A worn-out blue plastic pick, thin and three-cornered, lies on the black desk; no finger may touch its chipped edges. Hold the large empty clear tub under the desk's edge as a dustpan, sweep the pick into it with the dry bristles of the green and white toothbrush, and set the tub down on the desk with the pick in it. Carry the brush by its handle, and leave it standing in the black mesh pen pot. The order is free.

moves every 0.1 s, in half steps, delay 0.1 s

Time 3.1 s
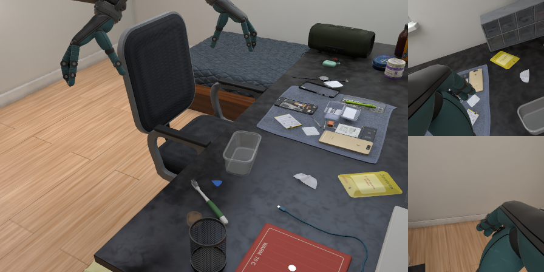C533 R434588455517592464409500459096t515488623i521606624m504606625r487607622e369516461 L517598530493598482403497525096t515512623i521394624m504394625r487393622e541556625

hold
B505500502
B516500506
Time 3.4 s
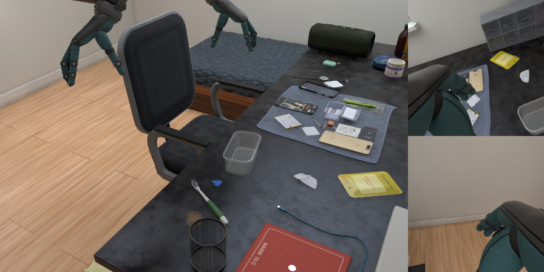C533 R434588455517592464409500458096t515488623i521606624m504606625r487607622e369516460 L517598530493598482403497525096t515512623i521394624m504394625r487393622e541556625

B532500512
B547500518
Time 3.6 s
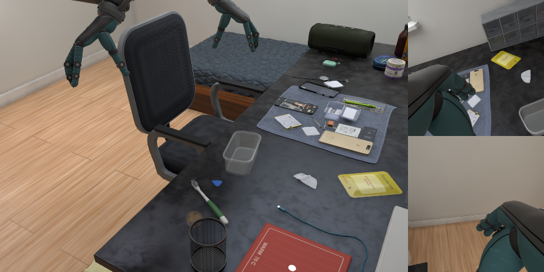C533 R440589453517592464410500457096t515488623i521606624m504606625r487607622e376517457 L522598529493598482403497523096t515512623i521394624m504394625r487393622e545556624

B556499522
B559498522
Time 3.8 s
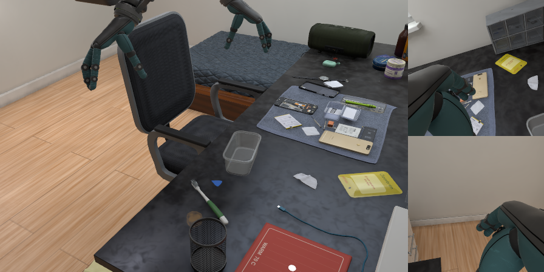C533 R451588448518592464411500455096t515488623i521606624m504606625r487607622e382517453 L531598527494598482402497521096t515512623i521394624m504394625r487393622e549556623

B555497521
B546497518
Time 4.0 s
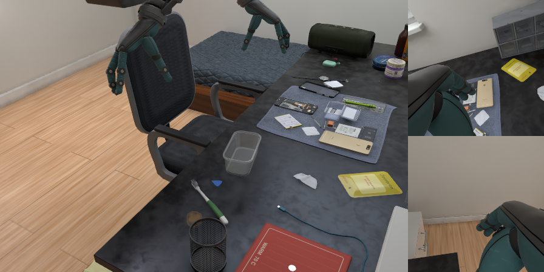C533 R466588442519592465412500452096t515488623i521606624m504606625r487607622e397516445 L544598523494598482402497518096t515512623i521394624m504394625r487393622e558556620

B533498513
B516499506
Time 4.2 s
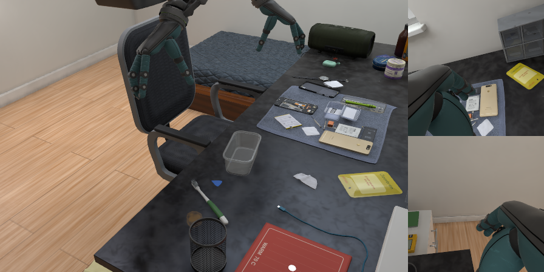C533 R477588438520592465413500450096t515488623i521606624m504606625r487607622e409516438 L553597520495598482401498515096t515512623i521394624m504394625r487393622e566556618

hold
hold
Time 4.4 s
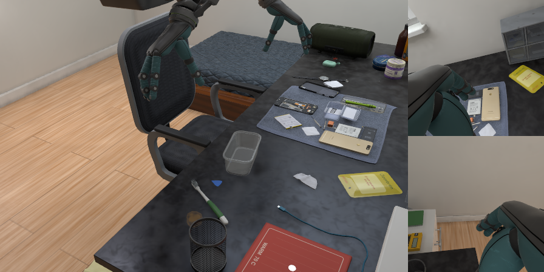C533 R481588437520592465414500450096t515488623i521606624m504606625r487607622e415516436 L556597520495598482401498515096t515512623i521394624m504394625r487393622e569556617

hold
hold
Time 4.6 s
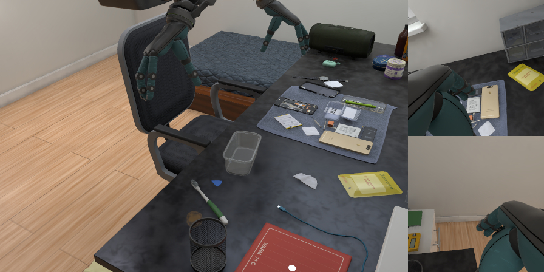C533 R479588437520592466414500450096t515488623i521606624m504606625r487607622e414516436 L555598520495598482401497515096t515512623i521394624m504394625r487393622e569556617

hold
hold
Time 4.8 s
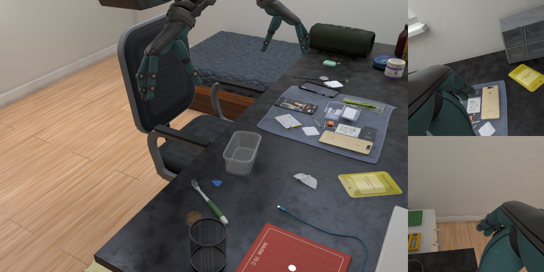C533 R479588437520592465414500450096t515488623i521606624m504606625r487607622e414516436 L555598520495598482401497515096t515512623i521394624m504394625r487393622e569556617

hold
hold
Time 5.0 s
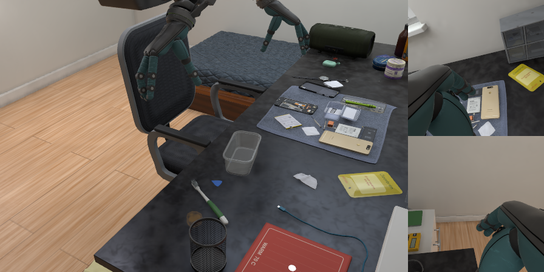C533 R479588437520592465414500450096t515488623i521606624m504606625r487607622e414516436 L555598520495598482401497515096t515512623i521394624m504394625r487393622e569556617

hold
Ri498500500m500487500r500495501
Ri496500500m500461491r500472499
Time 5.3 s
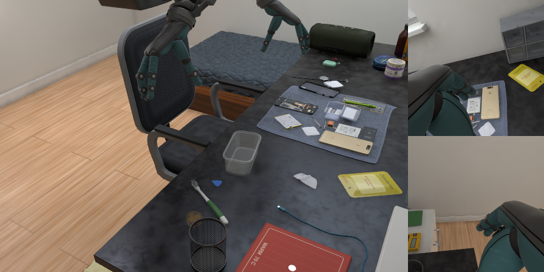C533 R479588437520592465414500450096t515488623i521606624m504606625r487607622e414516436 L555598520495598482401497515096t515512623i521394624m504394625r487393622e569556617

Ri495500500m501443468r501440477
Rm502452453r502440452
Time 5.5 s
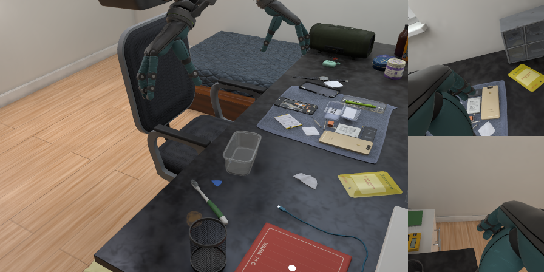C533 R479588437520592465414500450090t515488623i518605624m504580622r487589622e414516436 L555598520495598482401497515096t515512623i521394624m504394625r487393622e569556617

Ri498500500m502475459r504465451
Rr502491466
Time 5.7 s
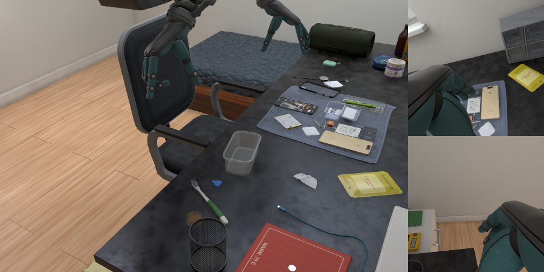C533 R479588437520592465414500450072t515488623i516604624m505546588r490543589e414516436 L555598520495598482401497515096t515512623i521394624m504394625r487393622e569556617

Rm501499492
Rm500500498r500500494
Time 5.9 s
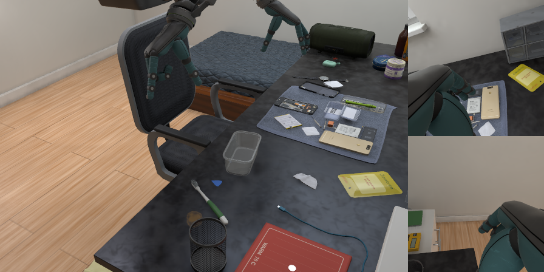C533 R479588437520592465414500450072t515488623i516605624m506543576r490540570e414516436 L555598520495598482401497515096t515512623i521394624m504394625r487393622e569556617

R500502500501502499500t500509501i499491501 Lt500491501i500509501m500510500r500510500
R496508498503508497500t500512501i499489501e499498501 L497504500499504499500t500489501i500512501m500512500r500512500
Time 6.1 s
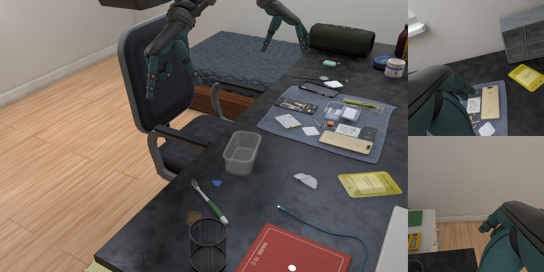C533 R479588437520592466414500450072t515488623i516605624m506543574r490540567e414517436 L555598520495598482401497515096t515512623i521394624m504394625r487393622e569556617

R492518497507516496500t500514501i500487501e499494501 L493508498499508499500t500488501i500514501m500512500r500512500
R487528495513524493500t500510497i500487491e498488504 L492512497499512499500t500488500i500511500m500512500r500512500
